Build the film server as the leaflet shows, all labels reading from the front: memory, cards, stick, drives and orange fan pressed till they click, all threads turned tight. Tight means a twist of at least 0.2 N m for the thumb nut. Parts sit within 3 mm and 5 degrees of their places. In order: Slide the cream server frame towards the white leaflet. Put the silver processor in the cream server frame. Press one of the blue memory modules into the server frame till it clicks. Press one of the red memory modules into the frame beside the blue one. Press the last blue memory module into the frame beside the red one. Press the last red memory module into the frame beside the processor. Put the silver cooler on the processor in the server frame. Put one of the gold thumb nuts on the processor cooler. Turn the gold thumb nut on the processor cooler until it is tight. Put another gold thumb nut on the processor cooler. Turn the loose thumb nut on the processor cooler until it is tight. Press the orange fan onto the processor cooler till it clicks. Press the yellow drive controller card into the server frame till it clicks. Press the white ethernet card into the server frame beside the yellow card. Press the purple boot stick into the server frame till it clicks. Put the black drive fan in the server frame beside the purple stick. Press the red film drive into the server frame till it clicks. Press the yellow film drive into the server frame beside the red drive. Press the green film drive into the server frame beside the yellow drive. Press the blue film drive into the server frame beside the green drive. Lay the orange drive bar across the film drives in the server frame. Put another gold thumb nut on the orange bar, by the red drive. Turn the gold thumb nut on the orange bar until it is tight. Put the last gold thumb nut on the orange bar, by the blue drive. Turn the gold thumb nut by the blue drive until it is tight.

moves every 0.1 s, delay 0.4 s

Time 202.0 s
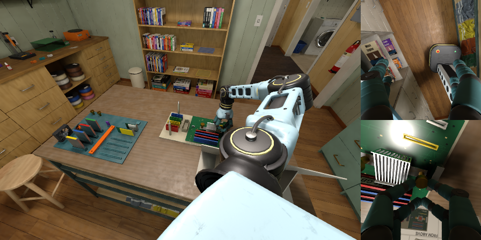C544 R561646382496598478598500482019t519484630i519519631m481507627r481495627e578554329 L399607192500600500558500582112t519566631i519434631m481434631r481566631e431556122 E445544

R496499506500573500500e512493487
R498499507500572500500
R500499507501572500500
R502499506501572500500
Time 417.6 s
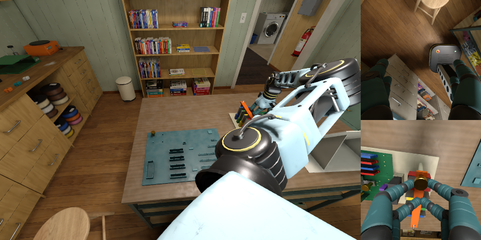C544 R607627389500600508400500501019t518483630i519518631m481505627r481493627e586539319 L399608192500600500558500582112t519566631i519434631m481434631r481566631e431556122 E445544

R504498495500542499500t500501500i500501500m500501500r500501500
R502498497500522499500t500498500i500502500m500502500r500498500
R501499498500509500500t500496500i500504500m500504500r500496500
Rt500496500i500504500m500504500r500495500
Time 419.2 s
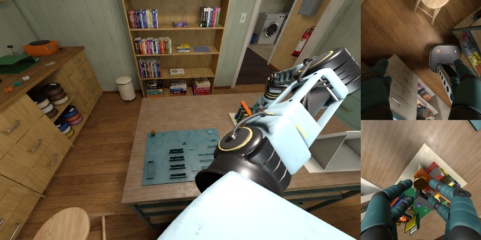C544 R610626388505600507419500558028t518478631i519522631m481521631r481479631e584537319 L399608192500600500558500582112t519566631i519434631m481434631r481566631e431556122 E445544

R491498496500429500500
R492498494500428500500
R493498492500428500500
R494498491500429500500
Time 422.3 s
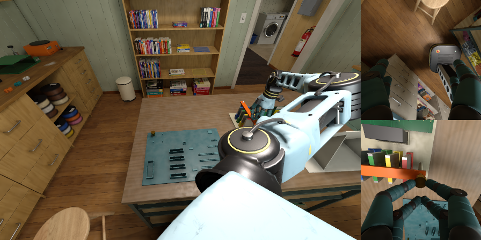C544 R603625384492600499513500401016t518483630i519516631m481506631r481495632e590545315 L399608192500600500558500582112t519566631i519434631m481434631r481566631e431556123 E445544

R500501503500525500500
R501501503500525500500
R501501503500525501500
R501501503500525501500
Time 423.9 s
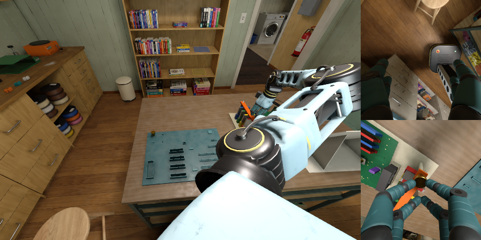C544 R605625388496600507416500446015t518484630i519515630m481506631r481495632e588541316 L399608192500600500558500582112t519566631i519434631m481434631r481566631e431556123 E445544

R504501501500525500500
R504502501500525500500
R504502500501525500500
R504502500501525500500e500499500
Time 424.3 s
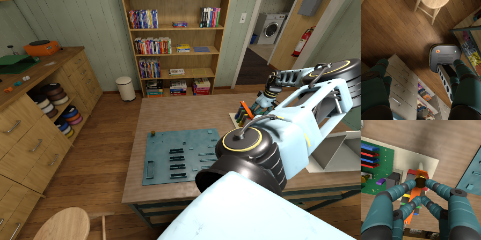C544 R606625389498600508404500472015t518484630i519515630m481506631r481495632e587540317 L399608192500600500558500582112t519566631i519434631m481434631r481566631e431556123 E445544

R504502500500524500500
R504502500500524500500t500503499i500494498m500489495r500511495
R505502500500525500500t500504498i500494498m500488494r500512494
R505503500500525500500t500504499i500493498m500487494r500514494
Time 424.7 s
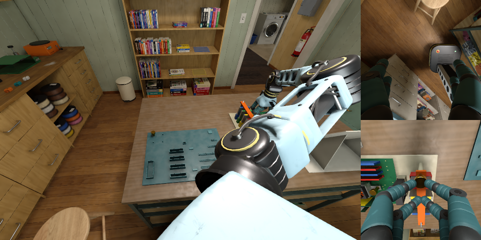C544 R607625389500600508400500501012t518485630i519513629m481506631r481495632e586538318 L399608192500600500558500582112t519566631i519434631m481434631r481566631e431556123 E445544

R505503499501525500500t500504499i500492497m500485493r500515493
R504503499501525500500t500504499i500490497m500484492r500516492
R504503499500525500500t500505498i500489496m500483491r500517491
R504503499500525500500i500488495m500482491r500518490
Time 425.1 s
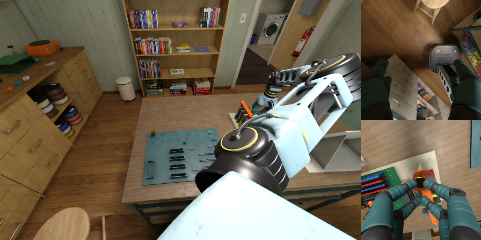C544 R609624389502600508404500528008t518487629i519512629m481506631r481495631e586538319 L399608192500600500558500582112t519566631i519434631m481434631r481566631e431557123 E445544

R504503499500525500500t501507498i500487495m500481490r500519490
R504503498500525499500i500485494m500480489r500520489
R504503498500525499500t501508497i500484493m500479488r500521488
R504503498500524499500t500509496i500483492m500477487r500522487
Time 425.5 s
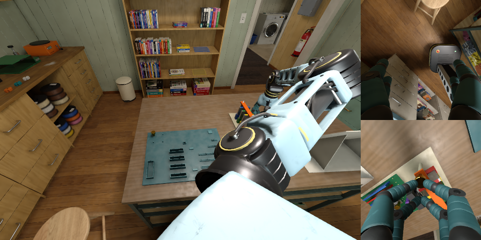C544 R610624388504600507416500554008t518488629i519512629m481506631r481495632e585536320 L399608192500600500558500582112t519566631i519434631m481434631r481566631e431557123 E445544

R503503498500517500500t500510496i500482491m500476486r500524486
R503503499t500511495i500481490m500475485r500525484
Ri500480490m500474484r500526484
Rt501512495i500478489r500527483
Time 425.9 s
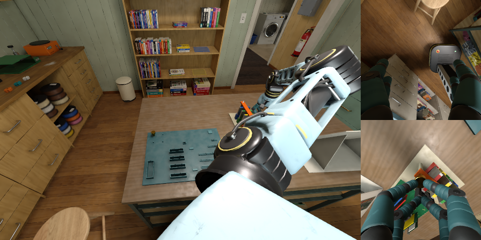C544 R610624387506600505434500575008t518488629i519512629m481506631r481495631e583535321 L399608192500600500558500582112t519566631i519434631m481434631r481566631e431556123 E445544

Rt501513494i500477488m500472482r500528482
Rt501514493i500476487m500471481r500529480
R502503500500503499500
R503503499500507499500t501515492i500474485m500469479r500530478e501501499
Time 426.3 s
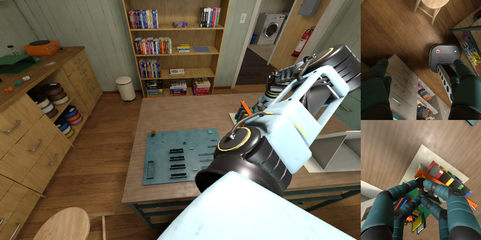C544 R611624387506600505440500580008t518488629i519512629m481505631r481495631e583535321 L399608192500600500558500582112t519566631i519434631m481434631r481566631e432556123 E445544

R503503499500511499500t501516492i500473484m500468478r500531477
R503503498500513499500t501517492i500472484m500468477r500532477
R503503498500513500500t501517491i500471483m500467476r500533476
R503503498500513500500t501518491i500470482m500466475r500534475
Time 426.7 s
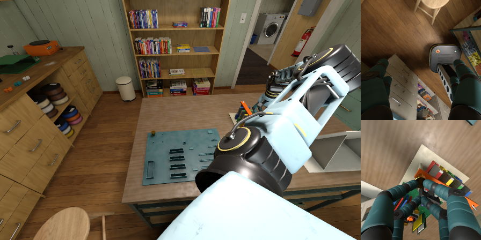C544 R611624387506600505442500582008t518488629i519512629m481505631r481496631e583535321 L399608192500600500558500582112t519566631i519434631m481434631r481566631e432556123 E445544

R503503498500514500500t501519490i500469480m500465473r500535473
R503503498500514499500
R503503498500512499500t501520489i500468478m500463471r500536471
Rt501521488i500467477m500463470r500537470
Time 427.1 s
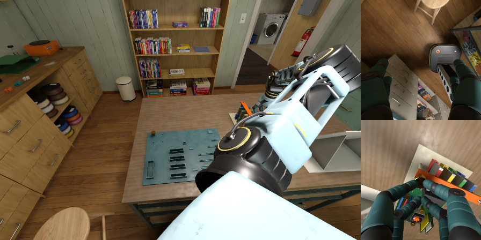C544 R611624386507600504454500589008t518488629i519512629m481505631r481496631e583535321 L399608192500600500558500582112t519566631i519434631m481434631r481566631e431556123 E445544

Rt501522488i500466477m500462469r500538469
Ri500465476m500461468r500538468
Rt501523487i500464475m500461467r500539467
Rt501524486i500463473m500460465r500540465
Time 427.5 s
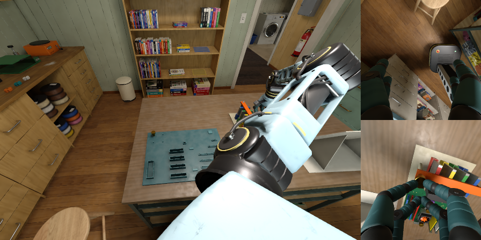C544 R611624386507600503466500594008t518488629i519512629m481505631r481496631e582534322 L399608192500600500558500582112t519566631i519434631m481434631r481566631e432556123 E445544

hold
R502503500500498499500t501525485i500462471m500459463r500541463
R502503500500495499500
Rt501518490i500470481m500468476r500531475
R502503500t500505498i500490495m500492493r500507493
Rt500494502i500505501m500511500r500488500
Rt500493503i500508502m500514501r500486501
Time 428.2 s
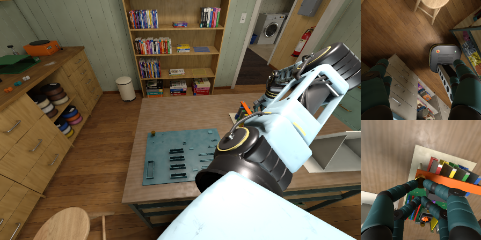C544 R611624386507600503465499594008t518488629i519512629m481505631r481496631e582534322 L399608192500600500558500582112t519566631i519434631m481434631r481566631e432556123 E445544

Rt500491503i500509502m500512501r500488501
Rt500491503i500510503
Rt500497500i500510503m500503500
Rt500501499i500510503
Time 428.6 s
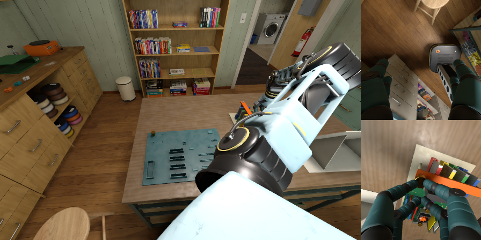C544 R611624386507600504462499593009t518488629i519512629m481509630r481491630e582534322 L399608192500600500558500582112t519566631i519434631m481434631r481566631e432556123 E445544

Ri500508502
Ri500501500
Ri500497499
Ri500496499
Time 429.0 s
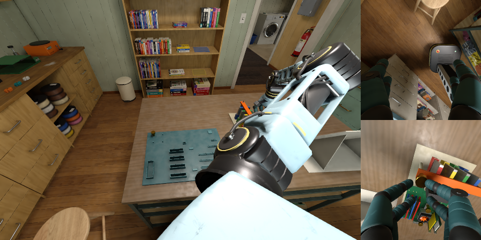C544 R611625386508600504462500593025t518479632i519520631m481519631r481482631e582534322 L399608192500600500558500582112t519566631i519434631m481434631r481566631e431557123 E445544

hold
Ri500498500
R499500501500490500500t500498500i500501500m500503500r500497500
R498500503500474500500i500502500
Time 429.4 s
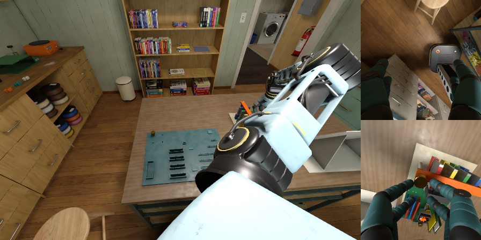C544 R611625386508600503462500593026t518480631i519522631m481519631r481481631e582534321 L399608192500600500558500582112t519566631i519434631m481434631r481566631e431556122 E445544

R496499504500458500500t500498500
R495499504500450500500e508507493
R494499504500447500500e509509492
R494500503500446500500
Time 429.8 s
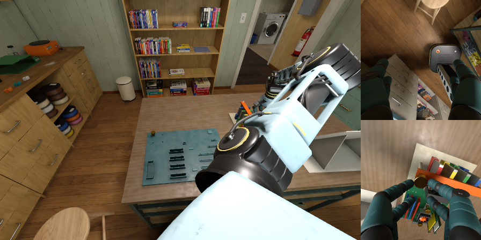C544 R611625386508600504457500590025t518480631i519521631m481520631r481480631e582535321 L399608192500600500558500582112t519566631i519434631m481434631r481566631e431556122 E445544

R495500502500455500500t500504500i500495500m500495500r500505500
R496499501500472500500
R498499500t500504500i500495500m500495500
Rt500499500i500499500m500495500r500505500
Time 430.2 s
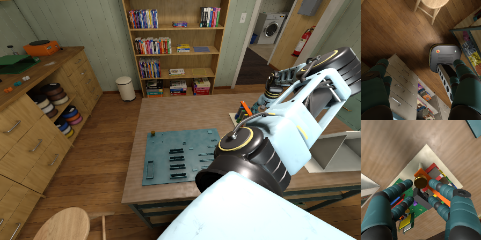C544 R609625388504600507415500553028t518478631i519522631m481522631r481478631e585537319 L399608192500600500558500582112t519566631i519434631m481434631r481566631e431557122 E445544

Rt500499500m500495500
Ri500500499m500495500r500505500
Rm500495500r500505500
Rm500495500r500505500
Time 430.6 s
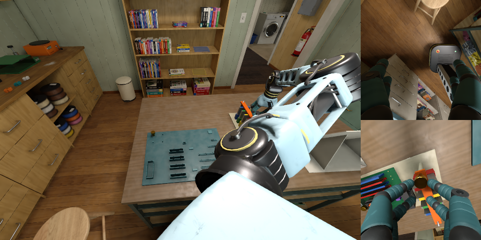C544 R608625389502600508403500524022t518481631i519519632m481517631r481483631e586538318 L399608192500600500558500582112t519566631i519434631m481434631r481566631e431556122 E445544

Rm500495500r500505500
Rm500495500r500505500
Rm500495500r500505500
Rt500508497i500489496m500490495r500510495
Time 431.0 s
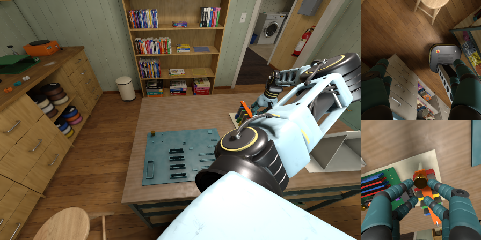C544 R608625389502600508403500524024t518480631i519520631m481511631r481489631e586538318 L399608192500600500558500582112t519566631i519434631m481434631r481566631e431556122 E445544

Rt500524489i500466482m500469478r500531478
Rt500534479i500452463m500457457r500543457
Rt500532480i500454463m500457456r500543457
Ri500458465m500457456
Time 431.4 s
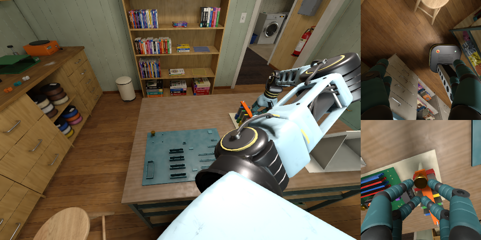C544 R608625389502600508403500524023t518480631i519519631m481506632r481493631e586538318 L399608192500600500558500582112t519566631i519434631m481434631r481566631e431556122 E445544

Rt500529481i500458464m500457455r500543456
Rt500530480i500457463m500456454r500543455
Ri500457461m500456452r500544453
Rt500531479i500456461m500456451r500544452
hold
R501502499500503500500
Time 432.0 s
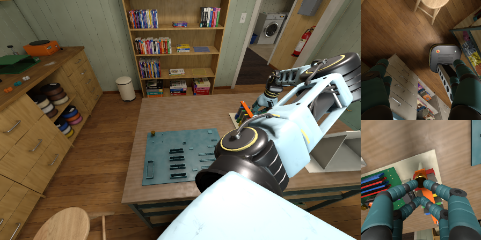C544 R608625389502600508403500524008t518488628i519512628m481504630r481495630e586538318 L399608192500600500558500582112t519566631i519434631m481434631r481566631e431556123 E445544

R501502499500507500500
R502502499500510500500
R502502499500512499500
R502502499500512499500
R502502499500512499500
R502502499500509500500
hold
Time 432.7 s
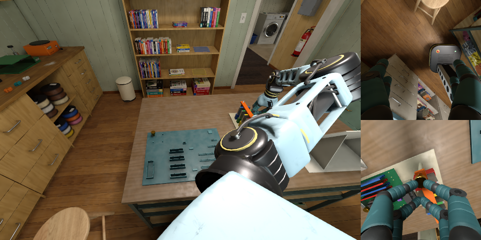C544 R609625389502600508405499532008t517488628i519512628m481504630r481495630e585538319 L399608192500600500558500582112t519566631i519434631m481434631r481566631e431556123 E445544

R501502500
hold
hold
R500502500500498499500
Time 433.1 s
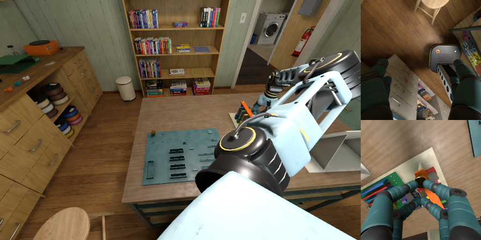C544 R609625388503600507409500542008t517488628i519512628m481504630r481495630e585537319 L399608192500600500558500582112t519566631i519434631m481434631r481566631e431556123 E445544

R500502500500495499500m500456452r500544453
Rt501524487i500464474m500464468r500536469
Rt501507498i500486494m500489492r500511492
Rt501495503i500505503m500512501r500489501
R500502500500500500500t501492503i500508503m500514501r500486501
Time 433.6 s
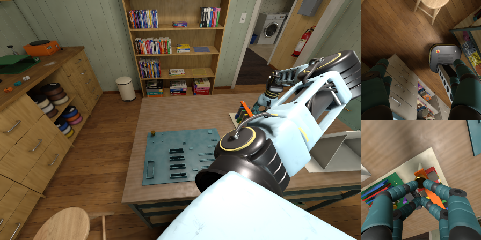C544 R609625388503600507409500541008t517488628i519512628m481504630r481495630e585537319 L399608192500600500558500582112t519566631i519434631m481434631r481566631e431556123 E445544

Rt501491503i500509503
Rt501491503i500510503
Rt501497501i500511503
R498501500t500495500i500517503m500507500r500493500
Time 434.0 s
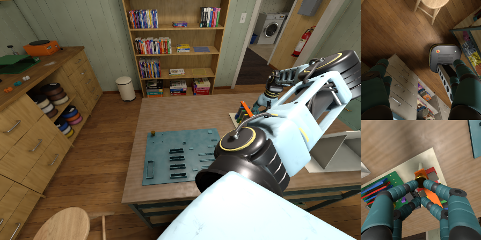C544 R609624388503600507408500538008t518488629i519512629m481509630r481491629e585537319 L399608192500600500558500582112t519566631i519434631m481434631r481566631e431556123 E445544

R493492500500497500500i500519503m500507500
R484484500500494500500i500519502
R464484499500486499500i500503500
R443492497499479499500i500495499e498484494
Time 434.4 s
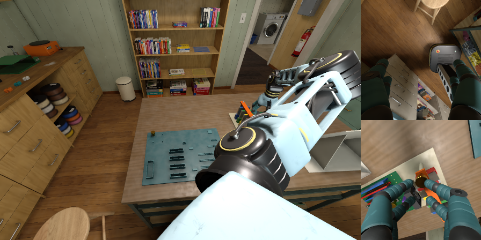C544 R609624388503600507408500538020t519479632i519514629m481519631r481481631e585537319 L399608192500600500558500582112t519566631i519434631m481434631r481566631e431557123 E445544

R428502497498473500500e497489497
R422507497498470500500
R421511497498469501500
R420512497498469501500
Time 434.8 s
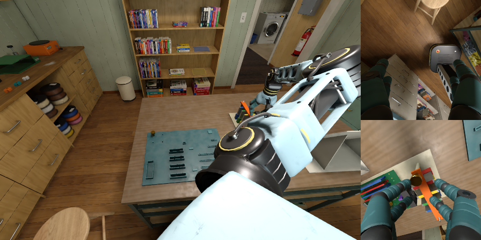C544 R602621388503600507404501529040t519475632i519531632m481525631r481475631e584532317 L399608192500600500558500582112t519566631i519434631m481434631r481566631e431556122 E445544

R421512497499469501500i500499500
R420512497499470501500
R421512497499470501500e489518521
R421512496499470501500e488524523
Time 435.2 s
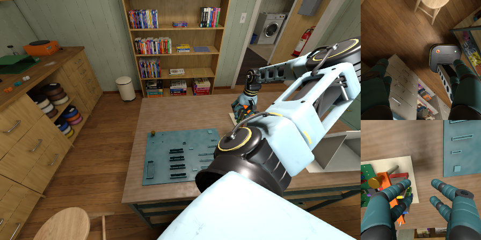C544 R576623388501600506400502496035t519475632i519526631m481525631r481475631e582530319 L399608192500600500558500582112t519566631i519434631m481434631r481566631e431556122 E445544

R421512497499469501500
R421512497500469502500
R422512497500470502500
R422512497500470502500
